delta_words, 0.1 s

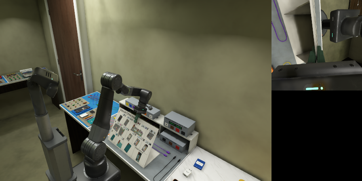R 10 778 1081, -34 87 -35, -61 -49 -62, 3. Base. Camera 1013, 0 43 90, 100 -1 0

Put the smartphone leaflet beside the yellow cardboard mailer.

R up 15 tipaway 1 ccw 1 open 1 B500500500
